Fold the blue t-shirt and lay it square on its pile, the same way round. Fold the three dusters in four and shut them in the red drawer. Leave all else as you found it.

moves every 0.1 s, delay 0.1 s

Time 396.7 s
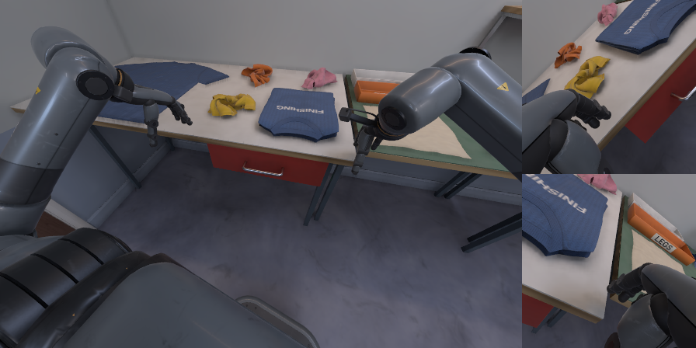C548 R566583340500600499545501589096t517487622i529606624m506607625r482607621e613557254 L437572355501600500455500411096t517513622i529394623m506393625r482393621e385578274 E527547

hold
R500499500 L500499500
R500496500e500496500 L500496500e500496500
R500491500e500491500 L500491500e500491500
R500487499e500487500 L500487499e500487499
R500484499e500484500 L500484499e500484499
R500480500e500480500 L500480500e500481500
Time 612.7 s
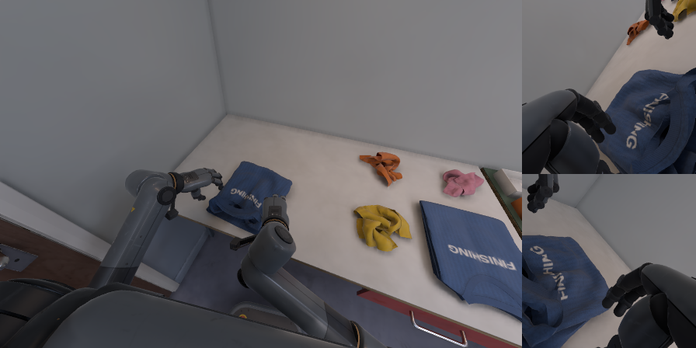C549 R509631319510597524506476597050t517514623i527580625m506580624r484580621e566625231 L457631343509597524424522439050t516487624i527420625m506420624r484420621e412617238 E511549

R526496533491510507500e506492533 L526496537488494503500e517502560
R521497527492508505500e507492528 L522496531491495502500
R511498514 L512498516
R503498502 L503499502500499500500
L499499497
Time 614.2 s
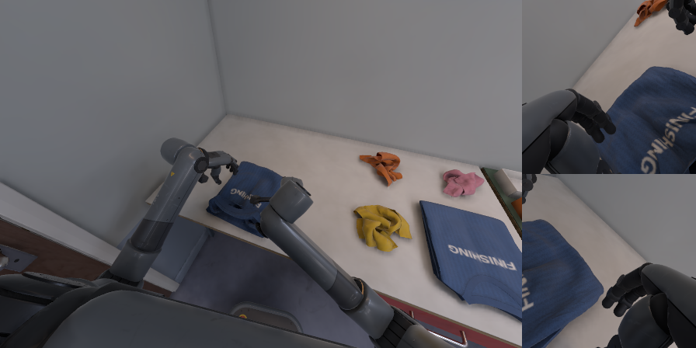C549 R519629332503600508522491597050t517514623i527580625m506580624r484580621e569622245 L467630358503600508430508430050t516487624i527420625m506420624r484420621e418618263 E511549

R507506549497506502500e501484538 L515506549497496501500
R507509545497506502500e501482535 L515510546497496501500
R506509539498507501500e502482531 L513510540497495501500
R505510534498507501500e503481529 L512510534498495501500
R504512531498506502500e498484524 L511512531498495500500
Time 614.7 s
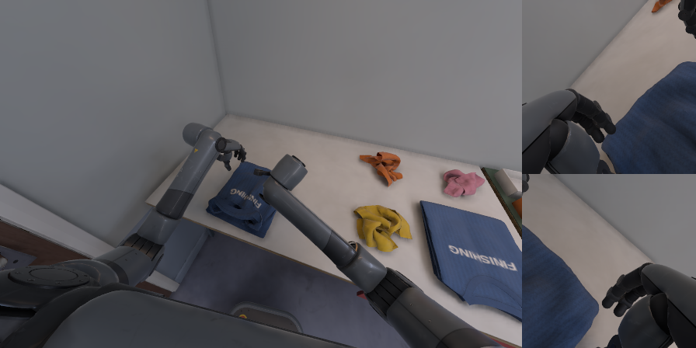C549 R522633354502600503533497594050t517514623i527580625m506580624r484580621e570613263 L474633380501600502435503424050t517487624i527420625m506420624r484420621e427613283 E511549

R504515529498506502500e497485521 L510516530498495501500
R502520527497505502500e497484520 L509520528497495502500
R502523525495504503500e497483521 L510523525495495503500
R502524520494503503500e496484518 L509526520495495504500
R502525515495503503500e493490512 L506527514495496504500
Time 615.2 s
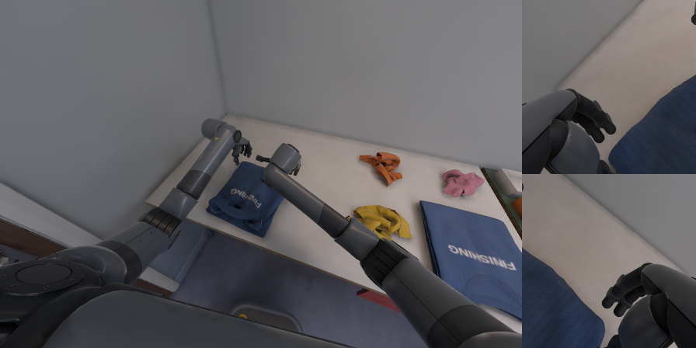C549 R524644371498600494543506590050t517514623i527580625m506580624r484580621e568602278 L479644397497600495443494418050t517487624i527420625m506420624r484420621e439604298 E511549

R501524507e493497504 L503525507
R500521501499501501500 L501521502
R500517499 L500517499
R500513499 L500514499
R500509500 L500510500
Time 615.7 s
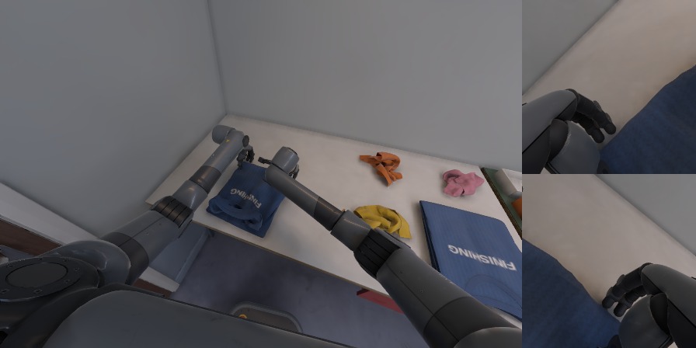C549 R524655373495599490545511589050t517514623i527580625m506580624r484580621e565602279 L480655400495599491445490417050t517487624i527420625m506420624r484420621e443603300 E511549

R500506500 L500507500500499500500
R500504500 L500504500
R500504499 L500503499
R499503500 L500503500
R500503500 L500503500
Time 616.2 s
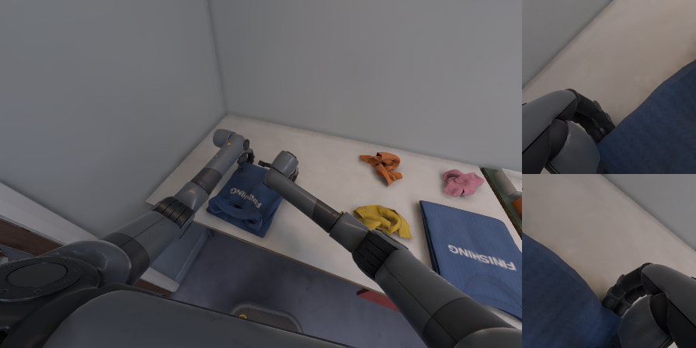C549 R524658373495599491545511589050t517514623i527580625m506580624r484580621e564602279 L480658400495599491446490416050t516487624i527420625m506420624r484420621e444603300 E511549

R500502500 L500502500
Lt501500499
R500501500
L500501500
hold
hold
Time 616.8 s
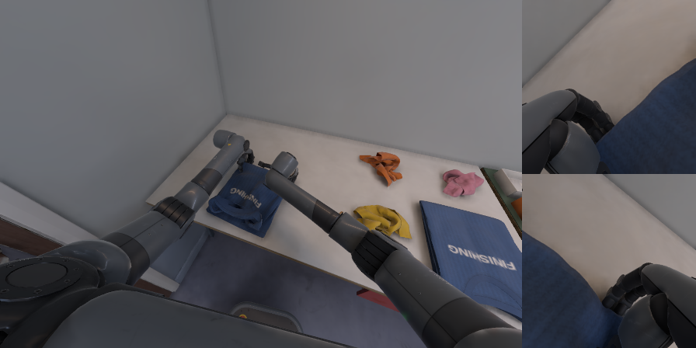C549 R524659373495599490545511589050t517514623i527580625m506580624r484580621e564603279 L480659400495599491446490416050t517487623i527420625m506420624r484420621e444603300 E511549

Lt500499501
hold
hold
Rt500499501
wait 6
Rt500500499
hold
hold
hold
hold
Lt500500499
Ri500499500
hold
hold
hold
Lt501499501
hold
Li500501500r500501500
Rt500505500i500495500m500496500r500495500 L500501500t500495500i500505500m500505500r500505500
R500501499
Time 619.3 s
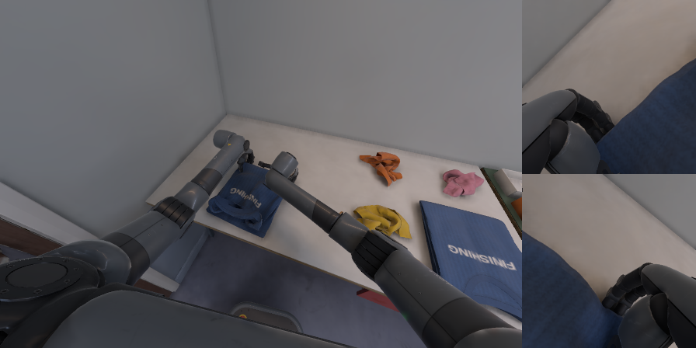C549 R524659373495599490545511589050t517513623i527579625m506580624r484580621e564603279 L480659400495599491446490416050t517487624i527420625m506420624r484420621e444603300 E511549

R499501499t500505500i500495500m500496500r500495500 L499502499t500495500i500505500m500505500r500504500
Rt500505500m500496500 Lt500493499i500504499m500502500r500505500
R500501499i500495500m500496500r500495500 L499502499t502478496i499512498m500505499r500505500
R500501499t500504500i500495500m500496500 Lt503465489i498519495m500510497r500505500
R500501499t500505500i500495500m500496500r500496500 L499501499t504465487i498520494m500512497r500504500
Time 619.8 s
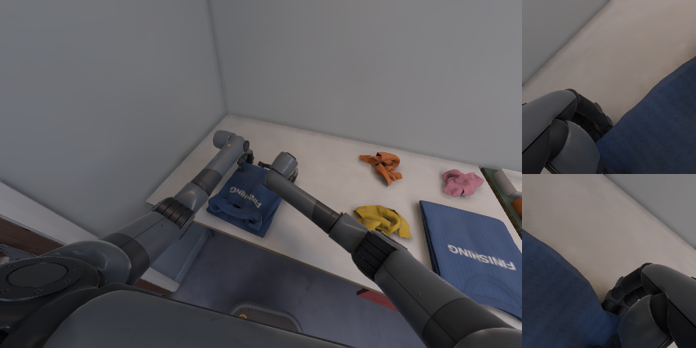C549 R524659373495599490545511589040t517517623i526573625m506574624r485573621e564603279 L480659400495599491446490416033t517477623i526429624m506427624r485428621e444603300 E511549

Rt500505500m500496500 Lt503476490i499515495m500510497r501506500
R499502499t500510500i499495500m500496500r500496500 L499501500t502481492i499515495m500509498r501506500
Rt500507500i499495500m500496500r500496500 L499501499t502480491i499516495m500508498r500506500
R499501499m500496501r500496500 Lt502480491i499518495m500509499r500504500
R500501499t501503499i500498499m500501500r500496500 L498502499t502481492i499517495r500504500
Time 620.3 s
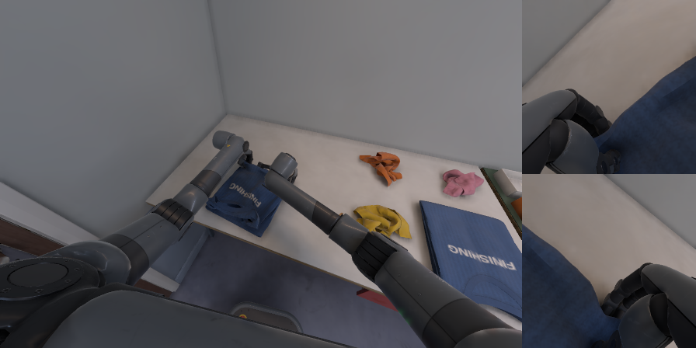C549 R524659372495599491545511589028t516523624i525566625m506568624r486566621e564603278 L480659399495599491446490416006t518459619i525437623m506436623r486438621e443604299 E511549

R500502499t502518495i499490497m500496498r500495500 Lt503478489i498520493m500510497r500504500
R500502499t503532489i499482494m500492496 L498502499t503476488i498521492m500511496r500504500
R499502498t505537484i498479492m500489496 L498502498t503475488
R499502498t504529487r500498500 L498502498
Rt505528487i499482493m500493498 Lt503474487i498522491m500511496r500502499
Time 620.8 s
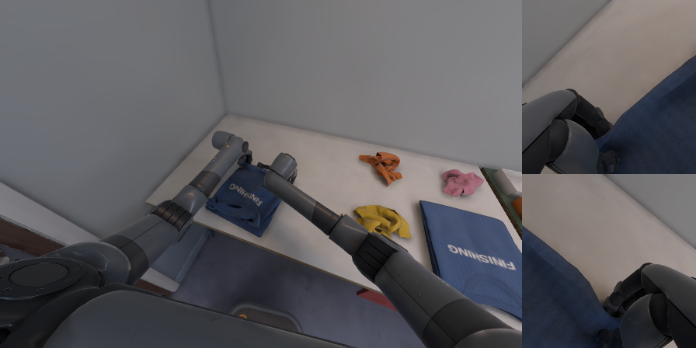C549 R523659372495599491545511589009t516536621i525560623m506562622r486561621e564603278 L479659399495600491446490416005t518460620i525438624m506438624r486442622e442604299 E511549

Rt505528487m500492498r500498500 Lt503474487
Ri498480493m500491498r500498500
Rt505529486i498479492m500490497r500497500 Lt503473487r500502500
Rt505530486r500497500
Rt505531485i498479491m500490496 Lt503473486i498523491m500511495
Rr500498500 Lt503473486m500512495
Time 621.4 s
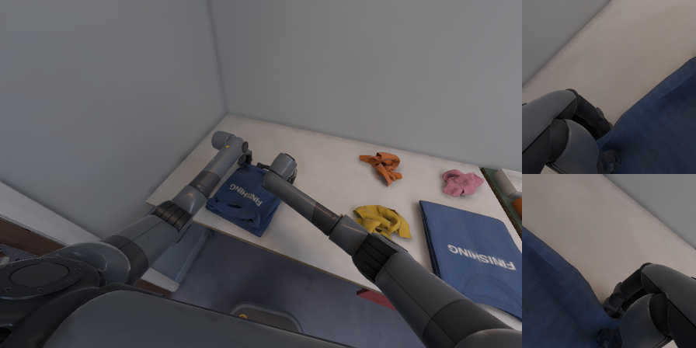C549 R523659372495599491545510589007t516536622i525559624m506561624r487556621e564604278 L479659399495600492446490416004t518460621i525438625m506439624r487444622e442605299 E511549

Ri498478491m500489496
Lt503472486i498524490r500502500
R501503499t505532484r500498500 Lm500512495
Ri498478491
Rm500489496 Lr500502499
hold
R500497498502500499500t506533484i498477490r500498499 L498497498502500499500
R499488496505500497500 L497488496505500498500t503471485m500512495
R499481495508500496500m500489496 L496480495507500496500
R498476494509500495500t505534483r500498500 L496476494508500495500i498524490m500512495
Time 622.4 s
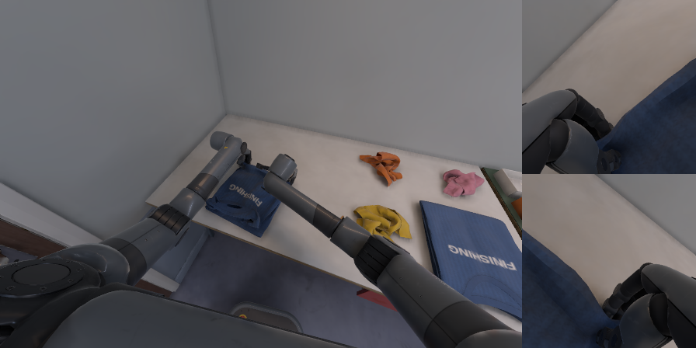C549 R523656370497600494545506589007t516536622i525559625m506560624r487555621e566604276 L479657397497600495446494416004t518460621i525439625m506440625r487445621e440607296 E511549

R497475493508500496500m500488495 L496475493509500496500r500502500
R497475493508499496500i498476489 L495475493509501497500i498525490
R497476492508499496500e511500497 L495475492508501497500
R496476491509499496500 L495475491508501497500i498525489m500513494
R496474491509499496500 L495475489509501497500t504470484r500502499
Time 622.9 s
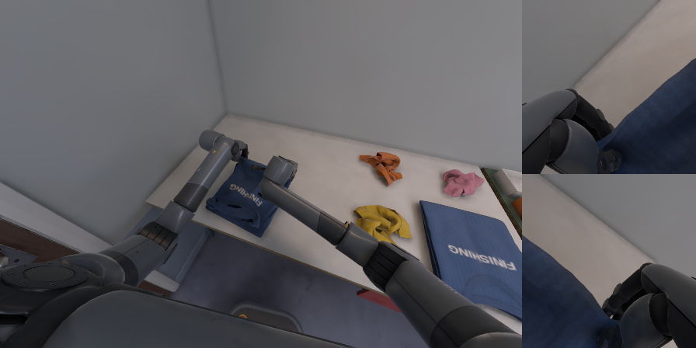C549 R522643367504599511544489589007t516537622i525559625m506561625r487554622e570606274 L477643394504599511445511417004t518460621i525439626m506440625r487446622e433612287 E511549

R495474490508499497500 L494475488509502497500
R495474489508498497500 L493474488508502497500i498525489
R494474489508498496500 L492474488508501497500
R495480492506499497500 L495481490506501498500
L498491495503500499500
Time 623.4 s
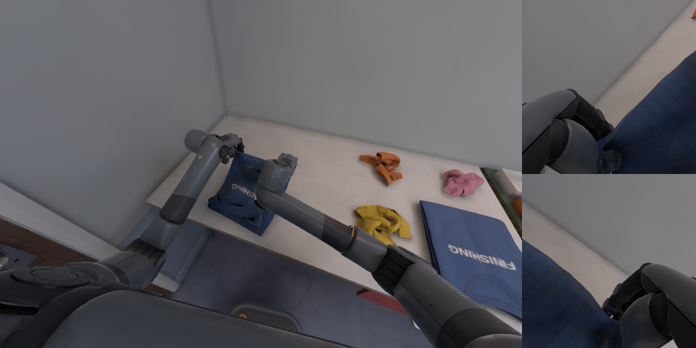C549 R519629363510596527541472587007t516537622i525559625m506561625r487555622e574606272 L475629389510596526444527422003t518460621i525439626m506440625r487447621e427616278 E511549

hold
L500501501
hold
R500499499
R500499499
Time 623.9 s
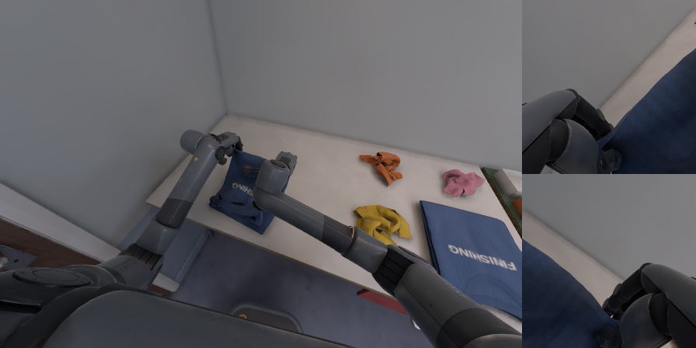C549 R518627362511595529540470586007t516537622i525559625m506561625r487555622e574606272 L474627388511595529445530422003t518460621i525439626m506440625r487447621e427616276 E511549

L499499498
hold
hold
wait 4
R499487498501499499500 L499487498501500500500
R498475496502499499500e503493506 L498474495502500499500
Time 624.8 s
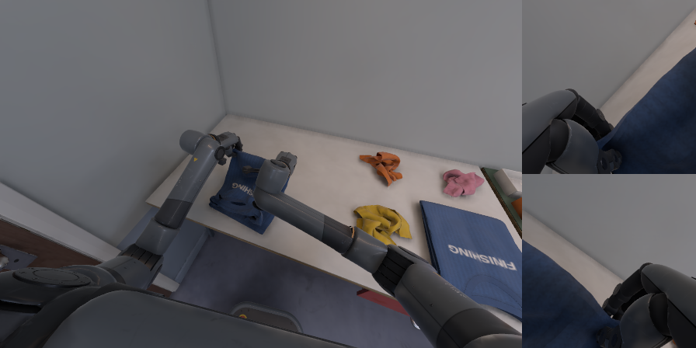C549 R519627362511595529540470586007t516537622i525559625m506561625r487555622e574606272 L474627387511595529445530422003t518460621i525439626m506440625r487447621e426617276 E511549

R499469496502499499500 L497469494502499499500
R499469496502498498500 L497470494501499499500
R500469497502498498500 L498469495502499499500
R500469497501498498500 L498468496
R500469497501498499500 L498468496502499499500
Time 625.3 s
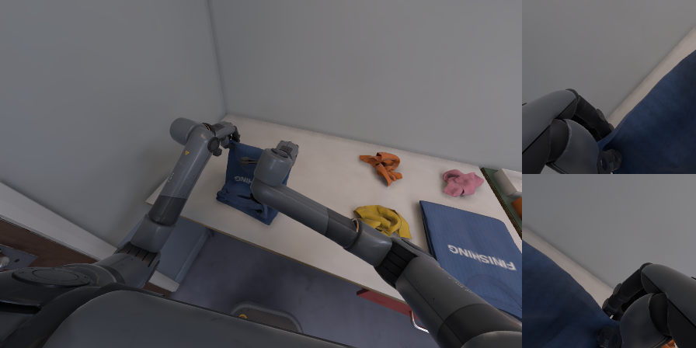C549 R518612360512594532537466586007t516537622i525559625m506561625r487555622e575603275 L473612385512594532446533423003t518460621i525439626m506440625r487447621e425615278 E511549

R501468497502498499500e502490509 L499468496
R502468497502498498500e502489510 L499468495501499499500
R502467498e501489510 L500467496502499499500
R502466498501497499500 L501466496502499499500
R503464499501496498500 L501464496501499499500
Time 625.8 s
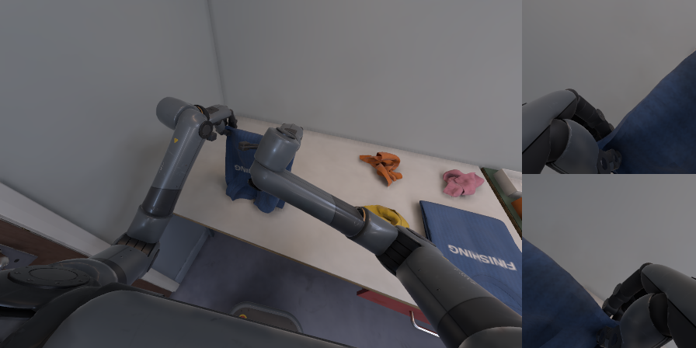C549 R519593359513593535533463587007t516537622i525559625m506561625r487555622e575597281 L472593383513593535448537423003t518459621i525439626m506440625r487447621e424611284 E511549

R504463499501496497500 L502463496501498499500
R506462498501496498500 L503462495501498498500e507489519
R507462498500496498500 L505463495501498498500
R508464499500496498500e504483510 L506464494501498499500
R509467499501495498500e506484508 L507467494501497499500
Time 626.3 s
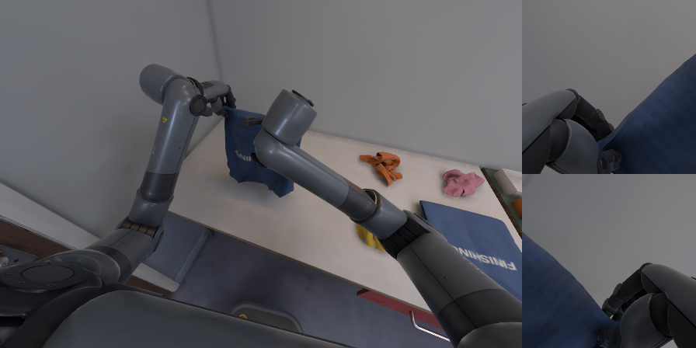C549 R521575359514592537526461588007t517537622i525559625m506561625r487555622e575591285 L474574381515592537452539422003t518459621i525439626m506440625r487447621e426606292 E511549

R511470498501495498500e507487505 L508471493
R514474497501495498500e509490502 L511474491500497499500
R517476496501495499500 L514476490501495499500
R522479495501494500500 L519479487501494500500
R527480494501494500500 L524480484500494500500
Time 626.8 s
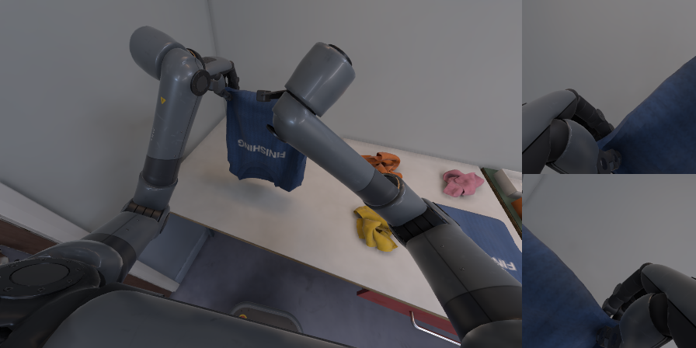C549 R529558358513591539515459590007t517537622i525559625m506561625r487554622e581584287 L480558376513591539458541419003t518459621i525439626m506440625r487447621e431598302 E511549

R532482494501494500500 L528482482500494500500
R535483493501495499500 L530483480501494500500
R537485492501495499500r500498499 L533486478501495500500
R536488492500495500500 L532488478501495500500
R523494494500496500500 L520493486
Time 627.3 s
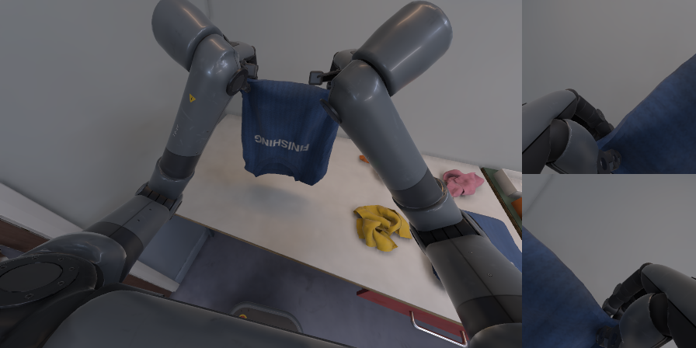C549 R544550355510590541507458590007t517537622i525559625m506561625r487554622e589585282 L494550367509591541466542416003t518459621i525439626m506440625r487446621e438593308 E511549

R509498498 L507497495500499500500
hold
R497499501
hold
hold
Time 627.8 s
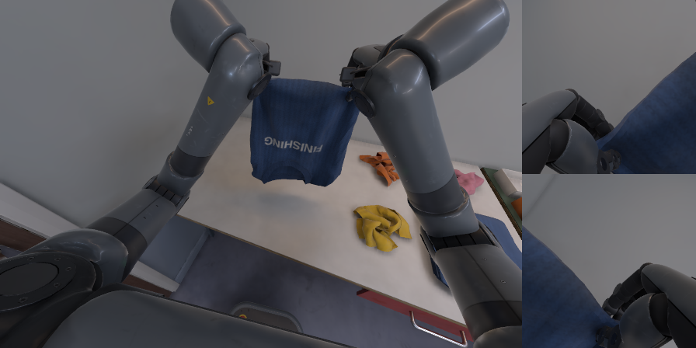C549 R550548354508591542503458591007t517537622i525559625m506561625r487554622e592586280 L499548363508591542469542415003t518459621i525439626m506440625r487446621e442591310 E511549

hold
hold
hold
hold
hold
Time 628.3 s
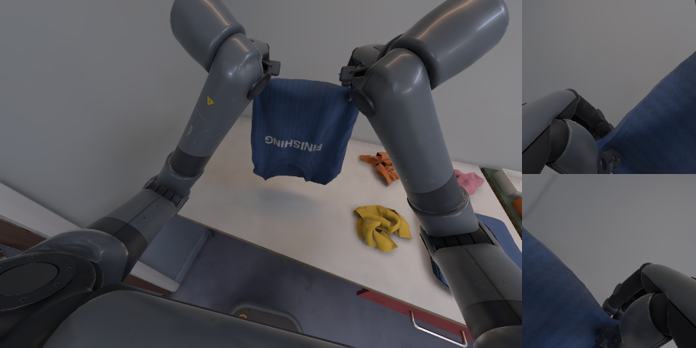C549 R550548354508591542504458591007t517537622i525559625m506561625r487554622e592586280 L499548363508591542469542415003t518459621i525439626m506440625r487446621e442591310 E511549

hold
hold
hold
hold
hold
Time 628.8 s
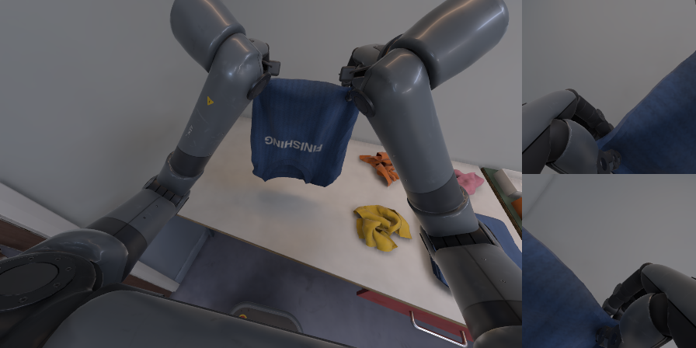C549 R550548354508591542504458591007t517537622i525559625m506561625r487554622e592586280 L499548363508591542469542415003t518459621i525439626m506440625r487446621e442591310 E511549

hold
hold
hold
hold
hold
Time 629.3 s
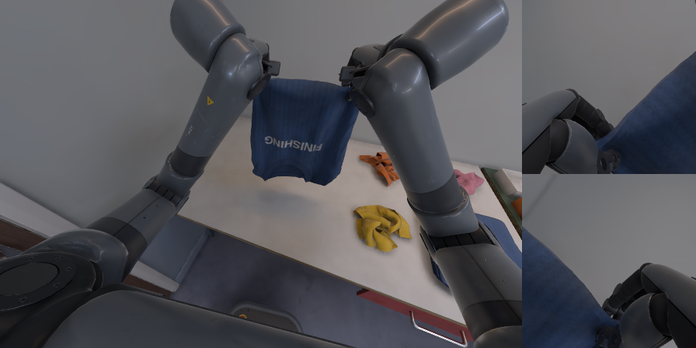C549 R550548354508591542504458591007t517537622i525559625m506561625r487554622e592586280 L499548363508591542469542415003t518459621i525439626m506440625r487446621e442591310 E511549

hold
hold
hold
hold
hold
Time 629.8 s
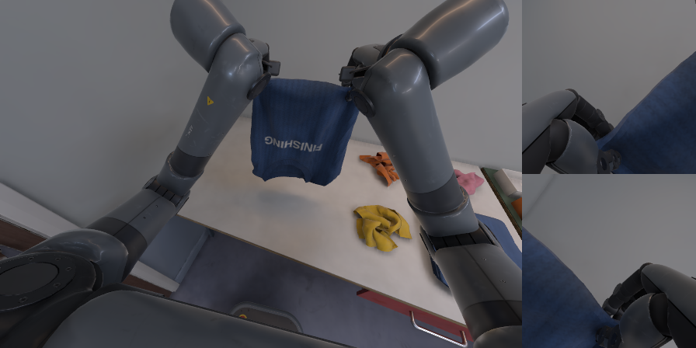C549 R550548354508591542504458591007t517537622i525559625m506561625r487554622e592586280 L499548363508591542469542415003t518459621i525439626m506440625r487446621e442591310 E511549

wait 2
B500500498
B500500493
B500500486
B500500478
R502500499 B500500472
B500500467
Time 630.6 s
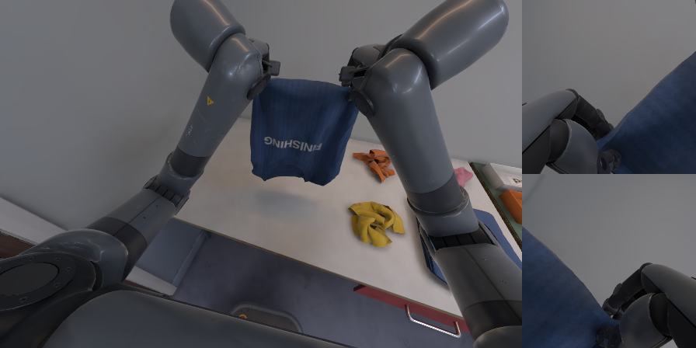C549 R550548354508591542504458591007t517537622i525559625m506561625r487554622e592586280 L499548363508591542469542415003t518459621i525439626m506440625r487446621e442591310 E511549

L501500499 B500500462
R501499499 B500500457
B500500451
B500500446
L501499499 B500500442
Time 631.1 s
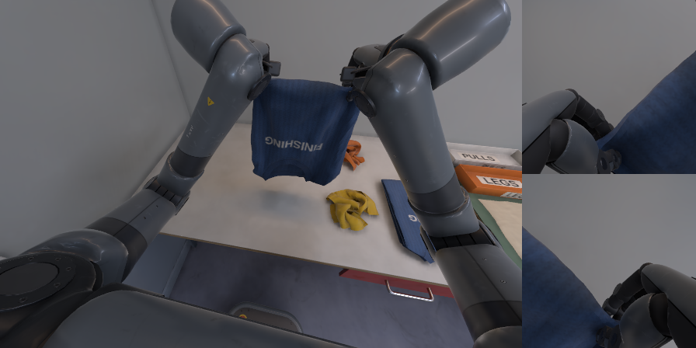C549 R551548353508591542504458591007t517537622i525559625m506561625r487554622e591586282 L499548363508591542469542415003t518459621i525439626m506440625r487447621e440591308 E511549

B500500437
B500500433
B500500429
B500500426
R501500499 L501499500 B500500422
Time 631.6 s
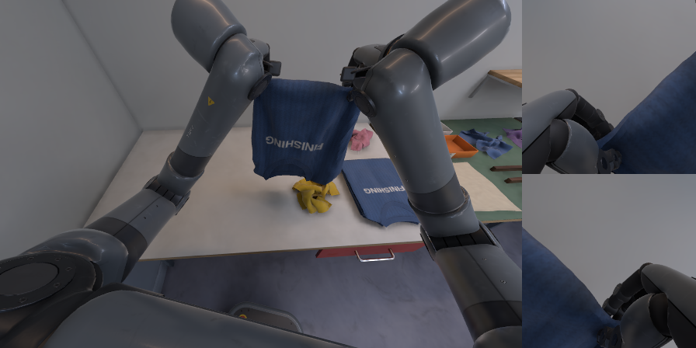C549 R551548353508591542503458591007t516537622i525559625m506561625r487555622e590586282 L499548363508591542469542415003t519459621i525439626m506440625r487447621e439591308 E511549

B500500419
R501499499501501500500t506534483r500497499 B500500417
L500500499 B500500416
Rm500487494 B500500415
Rr501492497 B500500413
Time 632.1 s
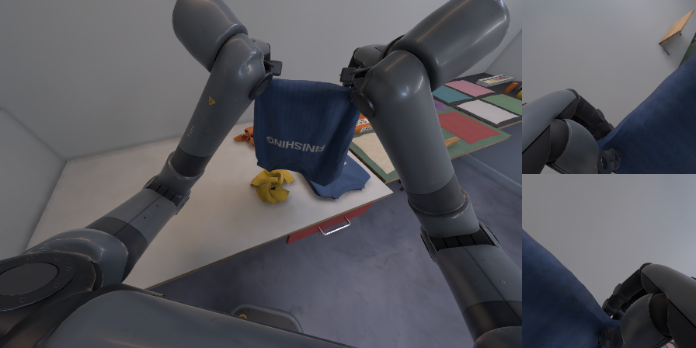C549 R551548354508590542504457590006t514537622i525559625m506561625r487555622e590586283 L500548363508591542469542415003t519459621i525439626m506441625r487447621e439591308 E511549

B500500413
B500500413
B500500414
B500500414
B500500416
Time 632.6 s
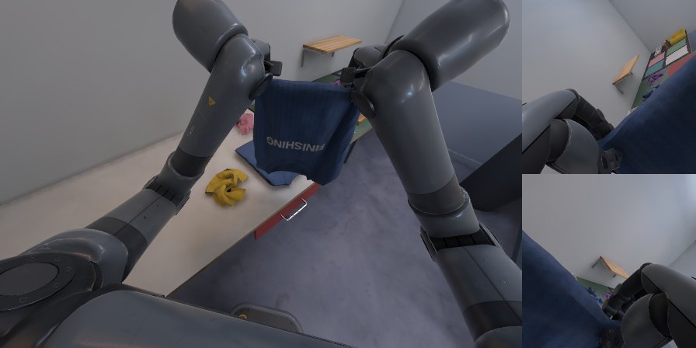C549 R551548354508590542504457590006t513537622i524558625m506561625r487552621e590586283 L500548363508591542469542415003t519459621i525439626m506441625r487447621e439591308 E511549

B500500418
Rr500494497 B500500421
L499499499 B500500423
B500500426
B500500430
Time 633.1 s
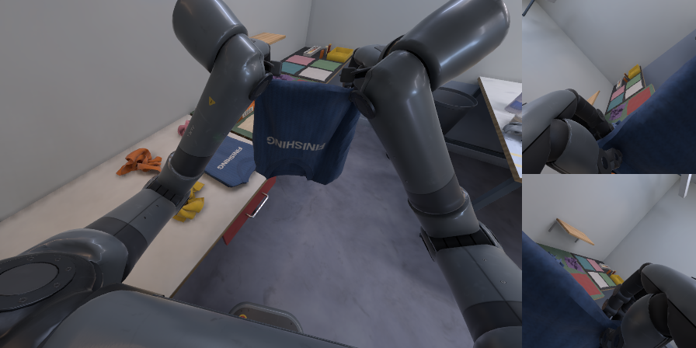C549 R551548354508590542504457590006t512537622i524558625m506561625r487552621e590586282 L500548363508591542469542415003t520459621i525439626m506441625r487447621e439591308 E511549

Ri498477490 B500500435
B500500439
B500500443
Rt510535482i498477489m500486494 B500500449
L498500499 B500500454
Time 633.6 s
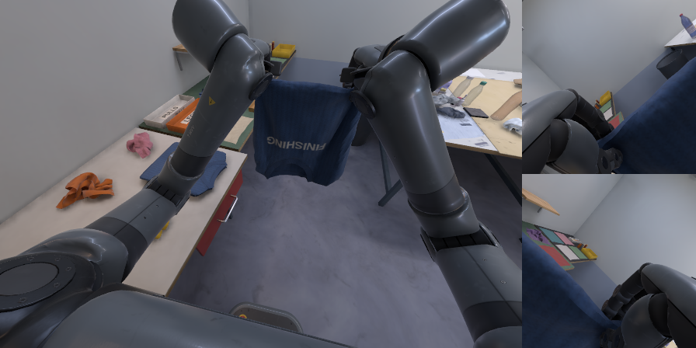C549 R551548354508590542504457590006t511536622i524557625m506560625r487552621e591586282 L500548363508591542469542415003t520459621i525439626m506441625r487447621e440591309 E511549

B500500459
B500500464
R499499500i498477489 B500500471
B500500477
R499500500t511536482 L498499500 B500500483
